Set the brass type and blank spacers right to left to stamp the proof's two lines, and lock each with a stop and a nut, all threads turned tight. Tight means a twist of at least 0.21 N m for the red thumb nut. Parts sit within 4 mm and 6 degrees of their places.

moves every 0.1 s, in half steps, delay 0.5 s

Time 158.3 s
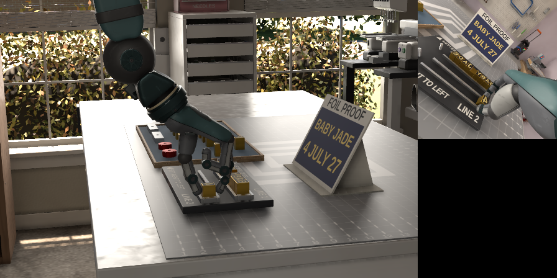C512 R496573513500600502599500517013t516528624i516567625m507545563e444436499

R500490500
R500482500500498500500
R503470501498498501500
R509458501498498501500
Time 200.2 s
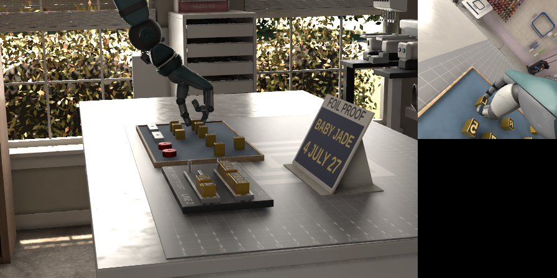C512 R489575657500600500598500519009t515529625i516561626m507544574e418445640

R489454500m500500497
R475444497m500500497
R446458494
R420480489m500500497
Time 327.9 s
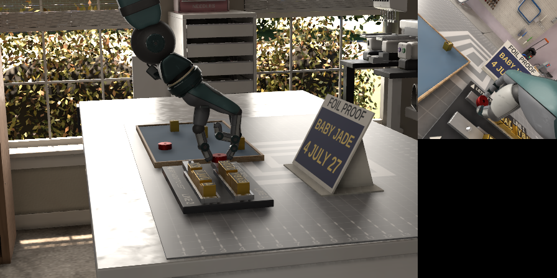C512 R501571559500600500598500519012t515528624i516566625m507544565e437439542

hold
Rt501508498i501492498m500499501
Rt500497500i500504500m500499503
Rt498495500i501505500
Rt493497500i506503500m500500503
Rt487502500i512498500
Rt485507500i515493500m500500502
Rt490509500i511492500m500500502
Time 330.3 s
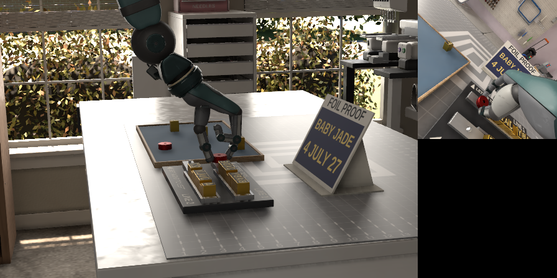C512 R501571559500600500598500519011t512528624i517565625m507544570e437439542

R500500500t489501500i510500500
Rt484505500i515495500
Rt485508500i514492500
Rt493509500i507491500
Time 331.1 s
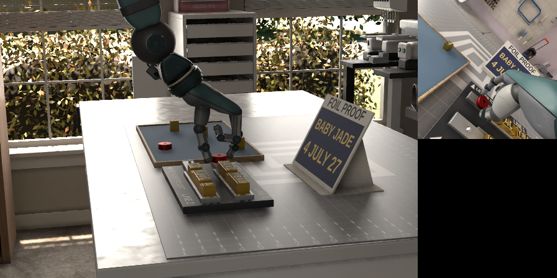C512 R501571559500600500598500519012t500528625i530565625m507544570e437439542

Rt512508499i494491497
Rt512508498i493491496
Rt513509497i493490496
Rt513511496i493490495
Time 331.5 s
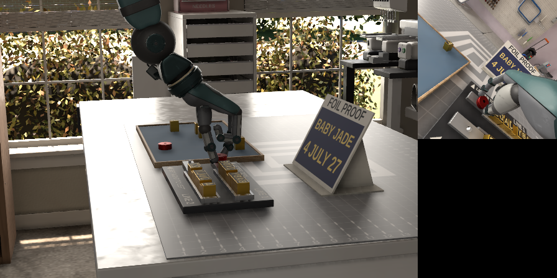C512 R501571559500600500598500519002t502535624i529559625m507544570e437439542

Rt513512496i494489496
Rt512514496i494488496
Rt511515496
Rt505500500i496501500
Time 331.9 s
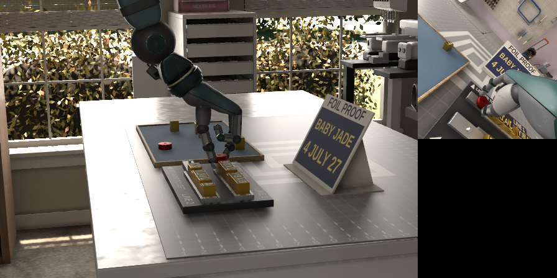C512 R501571559500600500598500519008t506530625i524562625m507544570e437439542

Rt503498499i499503499
Rt502496499i499505499
Rt499497499i501504499
R500500500t492499500i507501500
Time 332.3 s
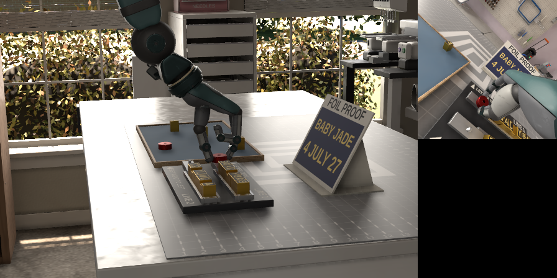C512 R501571559500600500598500519011t513528625i516565625m507544570e437439542

Rt485503500i514497500
Rt484507500i516493500
Rt489509500i510492500
Rt499511500i501490499
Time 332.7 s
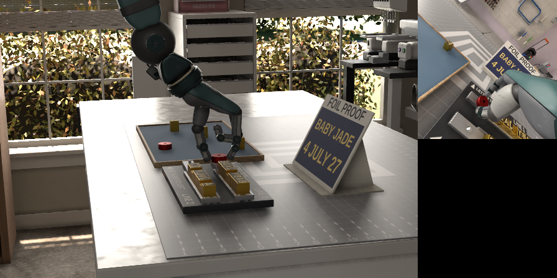C512 R501571559500600500598500519017t516524624i515570624m507544570e437439542

Rt508513499i494487497
Rt511514498i492486496
Rt512508499i494491497
Rt512507499
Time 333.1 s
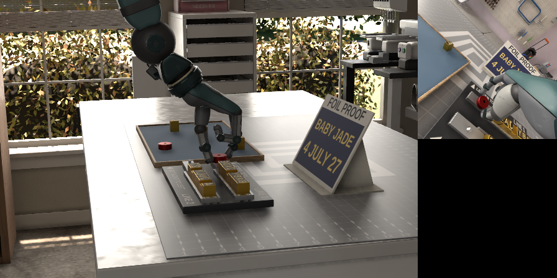C512 R501571559500600500598500519008t498531624i532563625m507544570e437439542

Rt513508498i494491496
Rt513509498i494491496
Rt513510497i493490496
Rt513511496i493490496
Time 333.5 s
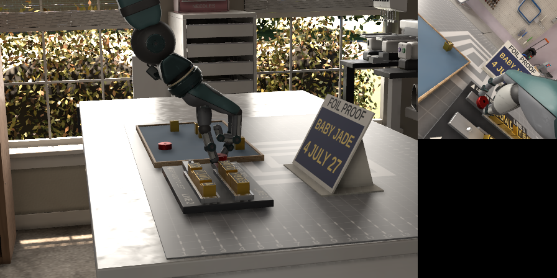C512 R501571559500600500598500519001t501535624i529559625m507544570e437439542

Rt513513496i493489496
Rt512514496
hold
Rt504499499i498502500
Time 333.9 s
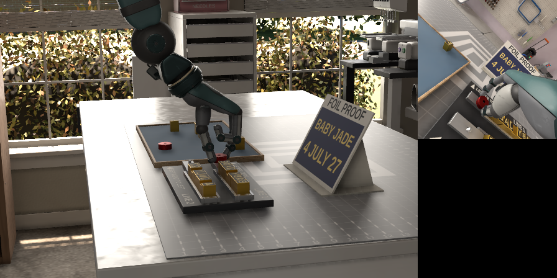C512 R501571559500600500598500519008t506530625i523563625m507544570e437439542

Rt503496499i499505500
Rt501496500i499505500
Rt495498500i504503500
Rt488501500i512499500
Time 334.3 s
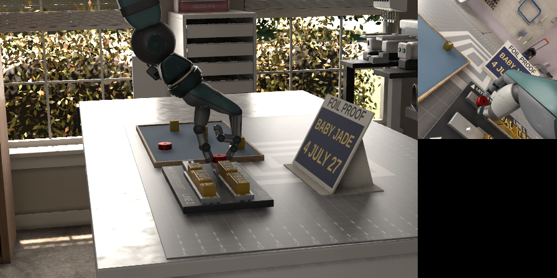C512 R501571559500600500598500519012t514528625i516565625m507544570e437439542

Rt484506500i516494500
Rt486508500i513492500
Rt495510500i505491499
Rt505513499i497488498
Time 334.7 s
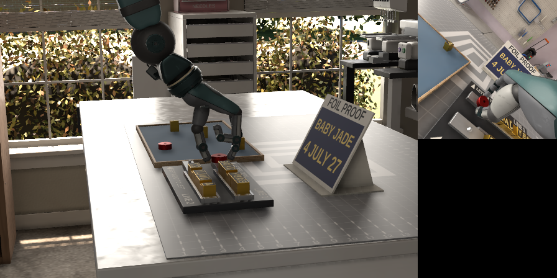C512 R501571559500600500598500519018t513524624i517570625m507544570e437439542

Rt511514498i492486496
Rt512508499i493490497
hold
Rt512508499i494491496
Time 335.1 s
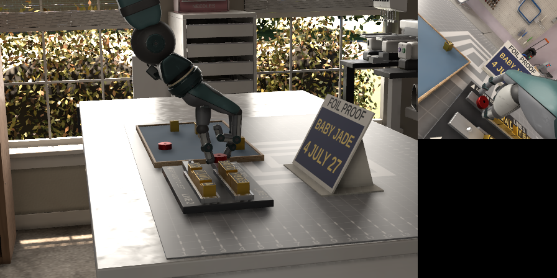C512 R501571559500600500598500519007t498531625i532562625m507544570e437439542

Rt512509498i493491496
Rt513510497
Rt513511496i493490495
Rt513513495i494489495
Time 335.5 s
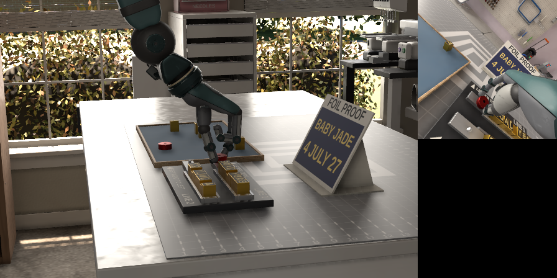C512 R501571559500600500598500519003t502534625i528559625m507544570e437439542

Rt512514495i494488495
Rt510515495i497487496
Rt504500500i497501500
Rt502497500i499504500
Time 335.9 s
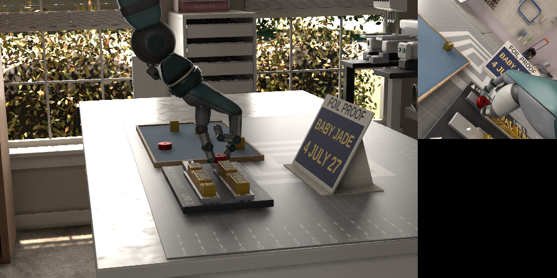C512 R501571559500600500598500519009t508529625i521564625m507544570e437439542

Rt502496500i499505500
Rt498497500i502503500
Rt491500500i509500500
Rt485504500i515496500
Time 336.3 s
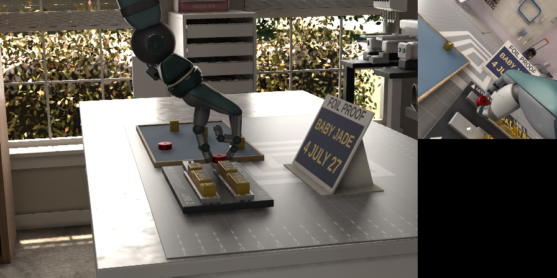C512 R501571559500600500598500519013t515527625i515566625m507544570e437439542

Rt484508500i515493500
Rt491509500i508492500
Rt501511499i500490498
Rt509514498i493487496
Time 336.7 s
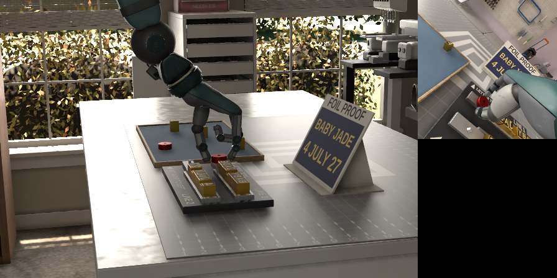C512 R501571559500600500598500519017t510524625i521569625m507544570e437439542

Rt511513498i492487496
R500500500t512507499i494491497
Rt512507499
Rt512508498i494491496
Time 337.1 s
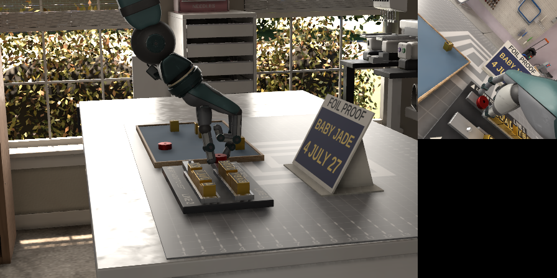C512 R501571559500600500598500519002t500535625i531559624m507544570e437439542

Rt513509497i494491496
Rt513510497i493490496
Rt513512496i493489496
Rt513513496i494489496
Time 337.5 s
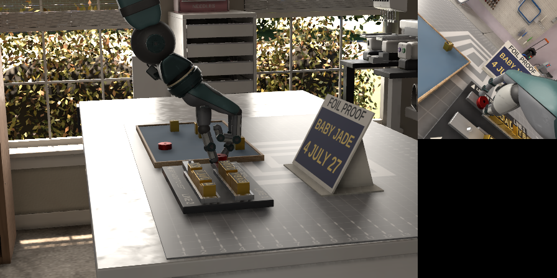C512 R501571559500600500598500519004t503533625i528560625m507544570e437439542

Ri496488496
Rt509516495
Rt503499499i498503500
Rt502496500i499506500
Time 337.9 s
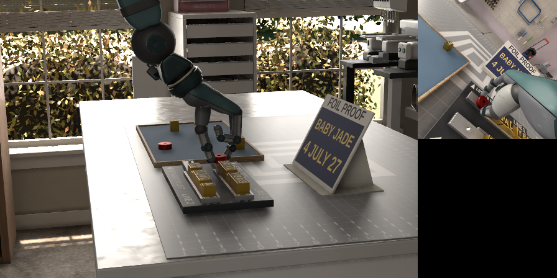C512 R501571559500600500598500519010t508529625i521563625m507544570e437439542

Rt500496500i500505500
Rt494498500i506502500
Rt487502500i513497500
Rt483507500i515493500
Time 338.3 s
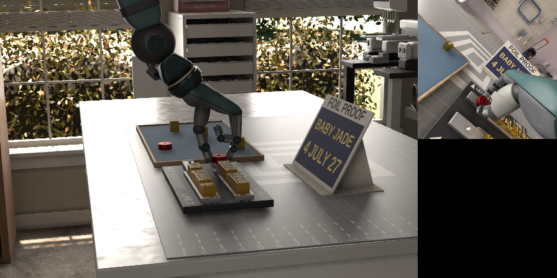C512 R501571559500600500598500519012t515527625i515565625m507544570e437439542

Rt487509500i511492500
Rt497510500i503491499
Rt507513499i496488497
Rt511514498i492486496
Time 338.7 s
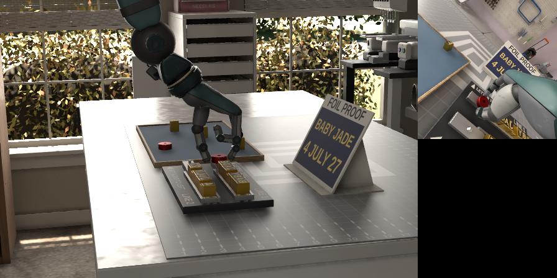C512 R501571559500600500598500519017t510524625i521569625m507544570e437439542

Rt512508499i494490497
Rt512507499i494491497
Ri494491496
Rt513509498i493491496
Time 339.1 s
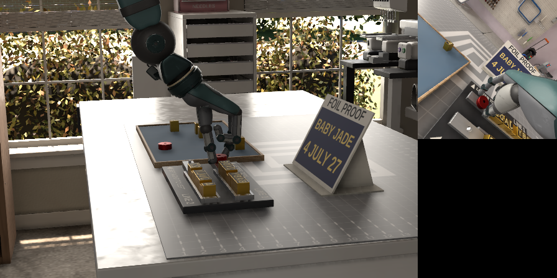C512 R501571559500600500598500519001t500535625i530558624m507544570e437439542

Rt513510496i493491495
Rt514511496i493490495
Rt513512495i494489495
Rt512514496i495488496
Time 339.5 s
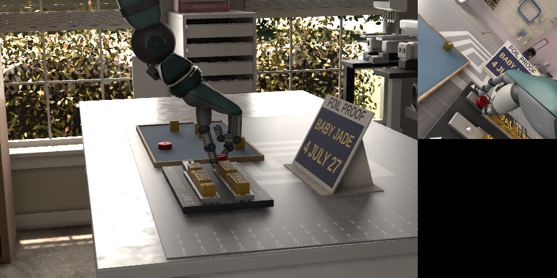C512 R501571559500600500598500519004t503533625i528560625m507544570e437439542

hold
Rt504499499i497502500
Rt502496499i498504500
Rt501496500i499505500
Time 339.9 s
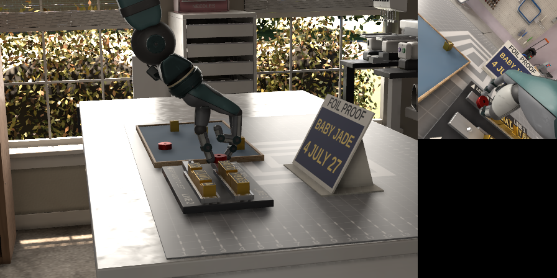C512 R501571559500600500598500519011t511528624i519564625m507544570e437439542

Rt496497500i503503500
Rt489501500i510500500
Rt484505500i515495500
Rt485508500i514492500
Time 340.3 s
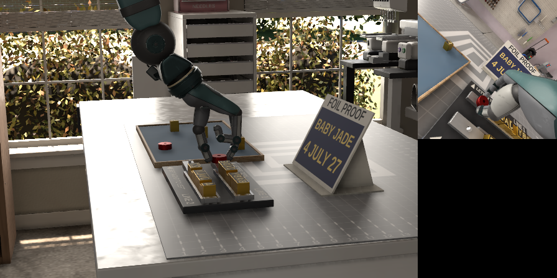C512 R501571559500600500598500519014t516526624i515567625m507544570e437439542

Rt493509500i507491500
Rt503512499i498489498
Rt510514499i493487497
Rt512509500i493490497
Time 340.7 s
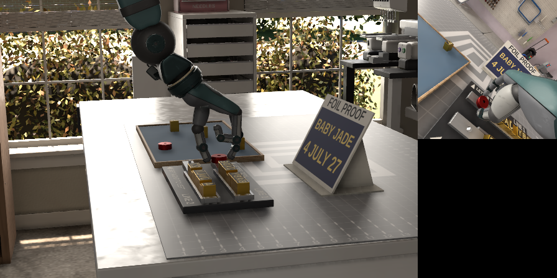C512 R501571559500600500598500519016t506525624i524568625m507544570e437439542

Rt512507500
Rt512508499i494491496
Rt512509498i494491496
Rt512510496i493490495
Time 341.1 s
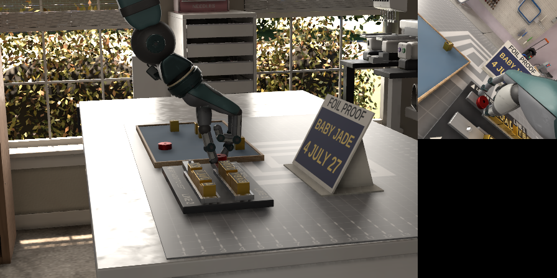C512 R501571559500600500598500519001t501535624i529559625m507544570e437439542

Rt513511496i493490495
Rt513512495i494489495
Rt512513496i495488496
Rt510515495
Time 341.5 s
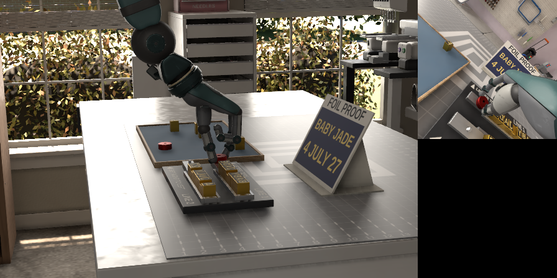C512 R501571559500600500598500519005t504532625i527561625m507544570e437439542

Rt505500500i497501500
Rt502497500i498503500
Rt502495500i499505500
Rt499497500i501504500
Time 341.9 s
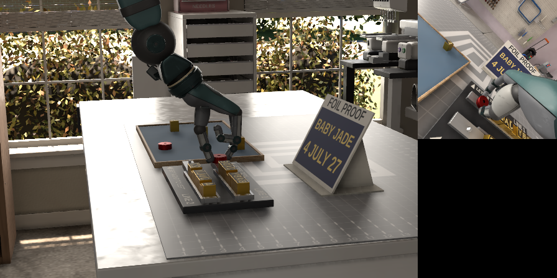C512 R501571559500600500598500519011t512529624i518565625m507544570e437439542

Rt492499500i507501500
Rt485504500i513496500
Rt483508500i515493500
Rt489509499i510492499
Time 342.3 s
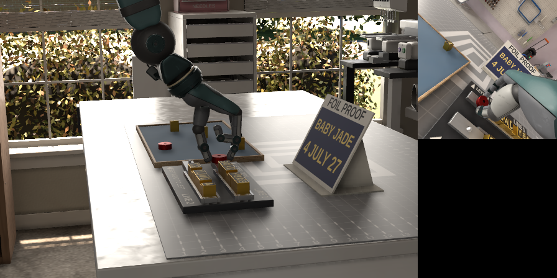C512 R501571559500600500598500519016t516525625i515568625m507544570e437439542

Rt500511499i502490499
Rt509513499i495487497
Rt511513498i492486496
Rt512508500i494491497
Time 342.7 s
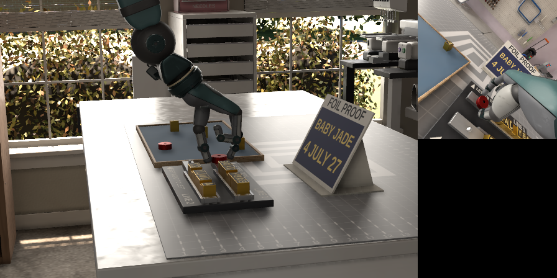C512 R501571559500600500598500519013t502527625i528566625m507544570e437439542

Rt512507499i494491496
Rt513507498i494491496
Rt513509497i493491495
Rt513510497i492490496
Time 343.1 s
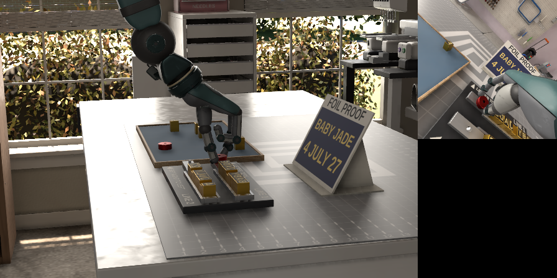C512 R501571559500600500598500519000t501536624i530558625m507544570e437439542

Rt513511496i492490495
Rt513513496i494489496
Ri496487496
Rt509515495
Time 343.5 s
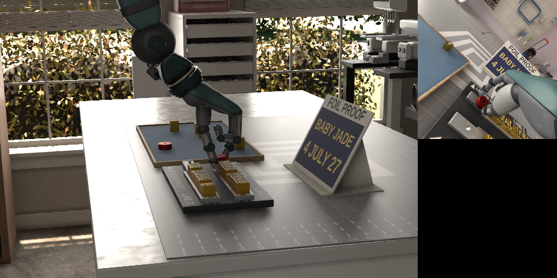C512 R501571559500600500598500519006t505532624i525562625m507544570e437439542

Rt503499499i498502500
Rt502495500i499505500
Rt501495500
R500500500t495497500i505503500
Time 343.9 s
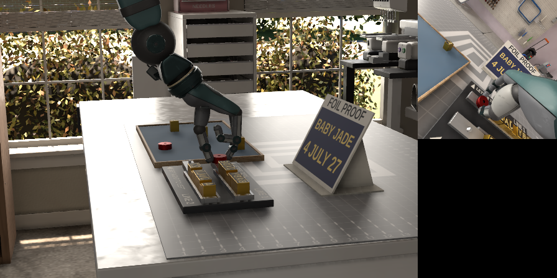C512 R501571559500600500598500519011t514528625i516565625m507544570e437439542

Rt488502500i512499500
Rt483506500i515494500
Rt486508500i513492500
Rt495510499i505491499
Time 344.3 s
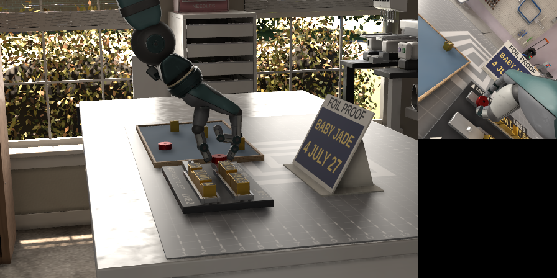C512 R501571559500600500598500519018t516524624i515569625m507544570e437439542

Rt505513499i497489498
Rt511514498i492486496
Rt512508500i493490497
hold
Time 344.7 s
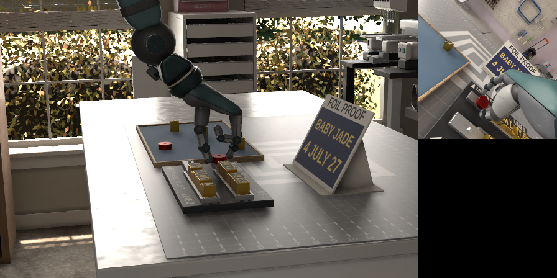C512 R501571559500600500598500519011t500528625i530565625m507544570e437439542

Rt512508499i494491496
Rt512509498i493491496
Rt513510496
Rt513511496i493490495
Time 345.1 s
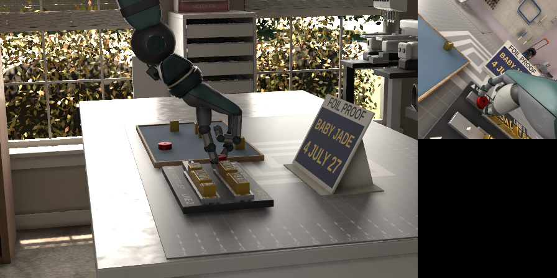C512 R501571559500600500598500519001t501535624i529559625m507544570e437439542

Rt513512495i494489495
Rt512514496i495488496
hold
Rt504500500i497501500
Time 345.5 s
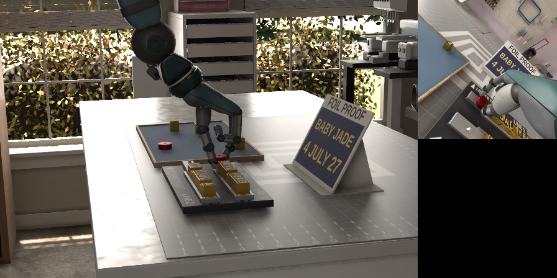C512 R501571559500600500598500519008t506531625i524563625m507544570e437439542

Rt502497500i498504500
Rt502495500i499505500
Rt498497500i502504500
Rt491500500i509501500
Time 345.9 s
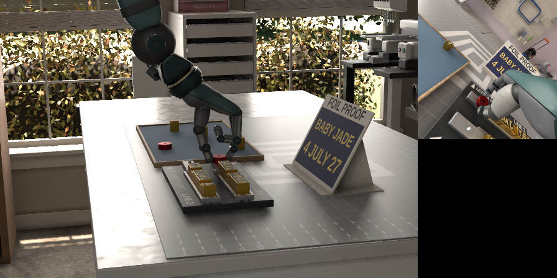C512 R501571559500600500598500519011t514528625i516565625m507544570e437439542

Rt484504500i514496500
Rt484508500i515492500
Rt491509499i508491499
Rt502511499i500489498
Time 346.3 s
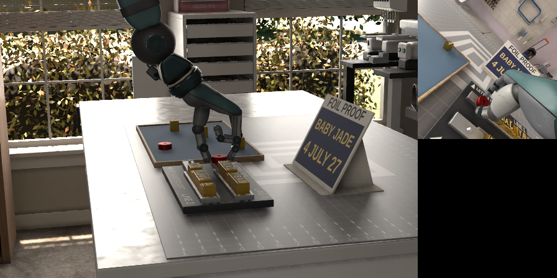C512 R501571559500600500598500519018t515524625i516570625m507544570e437439542

Rt509514499i493487497
Rt511513498i493487496
Rt512508499i494491497
Ri494491497
